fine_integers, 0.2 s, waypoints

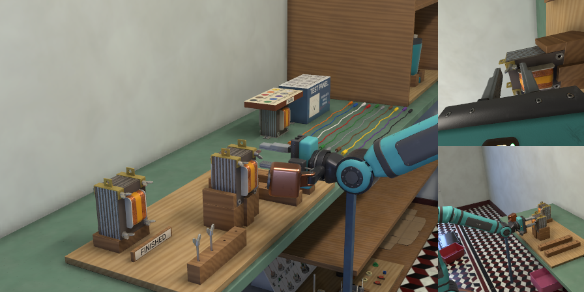R 728 107 182, 99 15 1, 1 -1 -100, 34. Base. Camera -61 1214 653, 61 -73 -31, -77 -64 -3
72786,10736,18219,-12798,10848,-11120,3427,0,0,0

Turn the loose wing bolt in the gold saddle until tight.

72932,10761,18255,-17158,6477,-15967,3427,5,-11,1
